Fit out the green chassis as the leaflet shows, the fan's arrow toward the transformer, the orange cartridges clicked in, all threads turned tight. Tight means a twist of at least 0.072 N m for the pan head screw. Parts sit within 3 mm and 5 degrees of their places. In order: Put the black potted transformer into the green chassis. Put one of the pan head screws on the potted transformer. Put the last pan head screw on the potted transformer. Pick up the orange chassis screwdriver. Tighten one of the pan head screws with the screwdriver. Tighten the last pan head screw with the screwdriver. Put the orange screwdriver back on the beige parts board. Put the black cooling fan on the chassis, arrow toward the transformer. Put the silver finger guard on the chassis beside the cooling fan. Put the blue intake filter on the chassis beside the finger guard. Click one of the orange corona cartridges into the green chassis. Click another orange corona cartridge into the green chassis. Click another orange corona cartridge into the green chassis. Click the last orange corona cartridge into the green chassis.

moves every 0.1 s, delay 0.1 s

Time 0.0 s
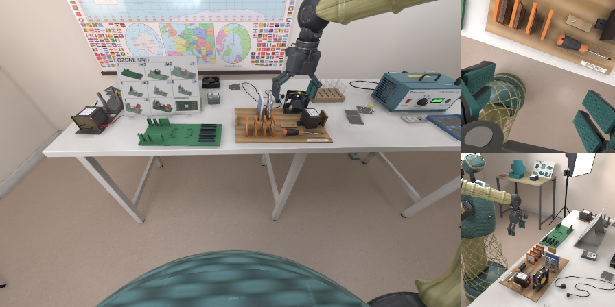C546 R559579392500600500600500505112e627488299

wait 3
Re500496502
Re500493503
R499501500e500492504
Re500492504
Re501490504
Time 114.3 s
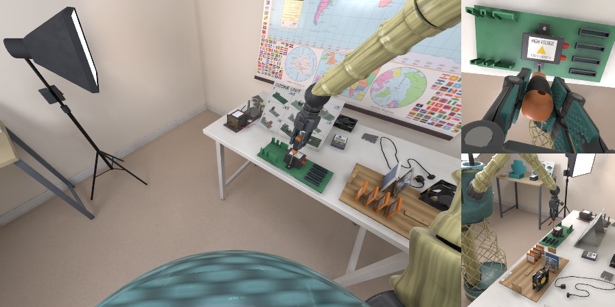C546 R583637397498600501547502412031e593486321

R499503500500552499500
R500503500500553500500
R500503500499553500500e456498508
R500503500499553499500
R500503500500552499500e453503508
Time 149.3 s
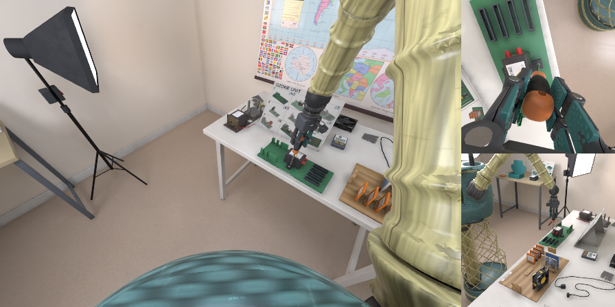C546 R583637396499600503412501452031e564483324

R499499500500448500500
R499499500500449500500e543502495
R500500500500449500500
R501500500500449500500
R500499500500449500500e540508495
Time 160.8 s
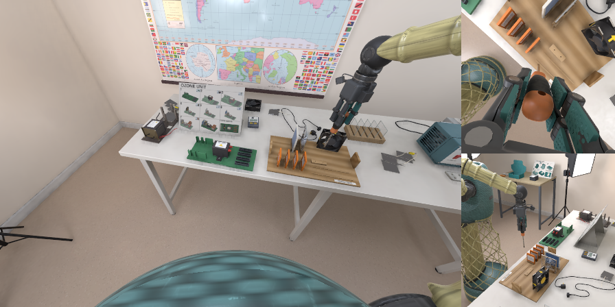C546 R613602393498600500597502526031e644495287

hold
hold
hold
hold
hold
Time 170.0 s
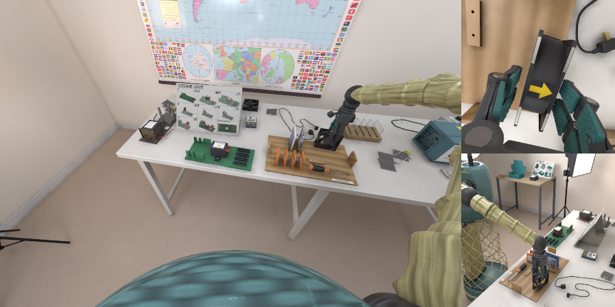C546 R650659437500600501533499594056e645548329

hold
hold
R499498499500500499472
hold
hold
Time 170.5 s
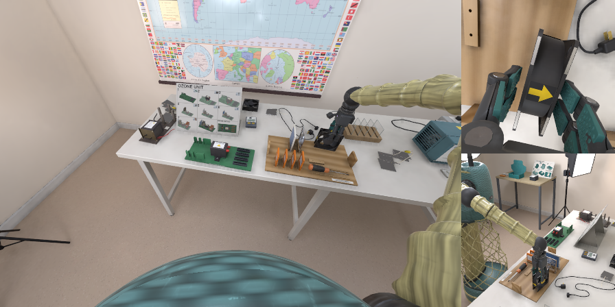C546 R650660437501600501533499594050e645548330

hold
hold
hold
R500493500
R500485500e503496496
R499469500e504489492
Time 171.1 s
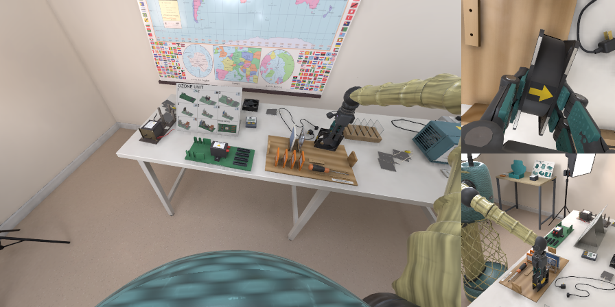C546 R650659437501600500533499594037e645547329

R498455499
R494445499500501501500
R490443499500502500500
R481446499500504500500
R471452498500506500500e494474493
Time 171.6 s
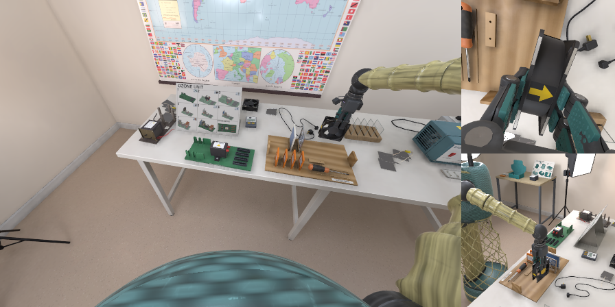C546 R648635437501600501535499594036e644534323

R462461497500508500500
R453470497500510500500
R447480497500512500500
R445488497499512501500e481482505
R445493496499512501500e481486507
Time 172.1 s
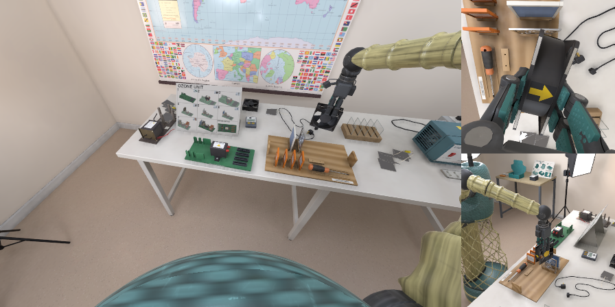C546 R624620436501600501552499585036e637521323

R445495496500513500500e479485508
R445496496500513500500e476484508
R444496496500512501500
R445495495500512501500
R445495496500512500500
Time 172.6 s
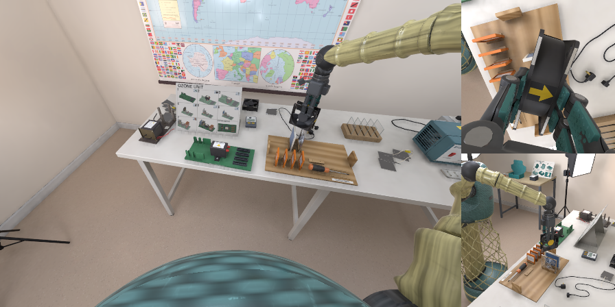C546 R595618434500600500571500571036e623512328

R446496496500512500500e470487510
R444496496500513501500e470488510
R445496496500513501500e468488509
R446495496500512500500e466488509
R446495496500512500500e464489508
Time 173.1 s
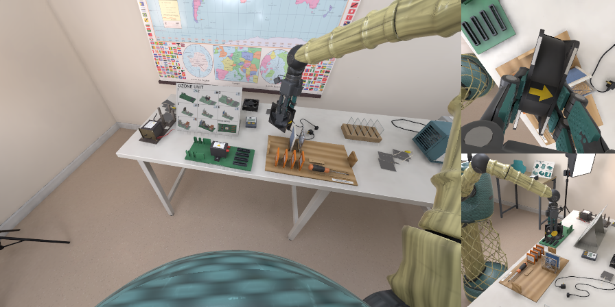C546 R565617433500600500586500552036e605505333

R445496496501512500500e463490508
R445496496501512500500
R445496496500512501500
R445496496500512501500
R446496496500512500500
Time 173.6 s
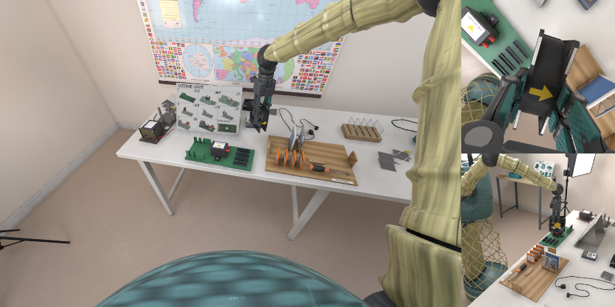C546 R535616431500600500595500531036e583501337

R446496496500513500500e460497505
R446496496501513500500e461499504
R447496497501512500500
R446496496500512501500
R445497496500512501500
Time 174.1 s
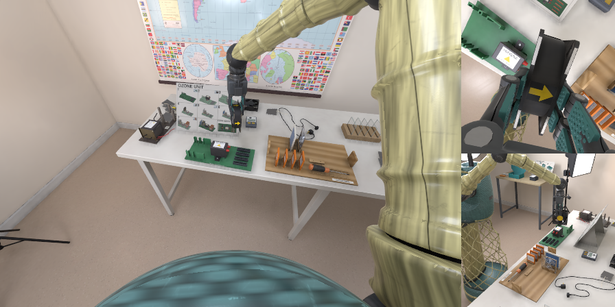C546 R506615429500600500600500507036e559500339

R446499496501512500500
R448504497501512500500e459507503
R449511496500512500500e462513505
R455522497500510501500e463518507
R463533498501508501500e467521508
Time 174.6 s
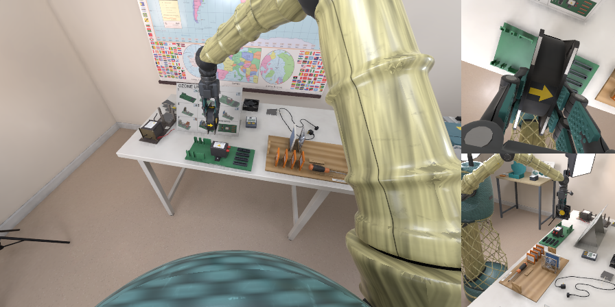C546 R477619428500600500599500484036e537506341

R475539498501506500500
R486539498500504500500
R494532499
R499524500
R501516500
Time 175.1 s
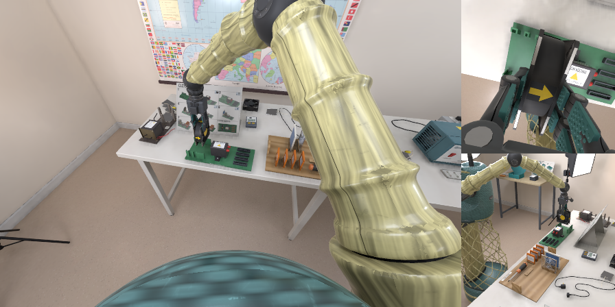C546 R466638427500600500597500476036e528517346

R501510499
R500505499
R500502499
R501499500501500500500
hold
